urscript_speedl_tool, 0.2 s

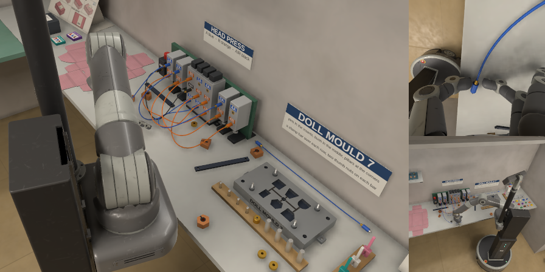R -269 1103 1198, 21 98 -8, 68 -8 73, 19, tips 0 -22 157, 30 123 158, 0 20 160, -30 124 157. Base. Camera 1107, 4 66 75, 100 -6 0

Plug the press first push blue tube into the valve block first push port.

speedl(in_tool([0.000, 0.000, 0.000, 0.00, 0.00, 0.00]), a=5)
rq_move(237)
set_thumb([0.000, 0.018, -0.001])
set_index([0.000, -0.008, 0.008])
set_middle([0.000, -0.029, 0.000])
set_ring([0.000, 0.000, 0.000])
set_base([0.000, 0.000, 0.00])
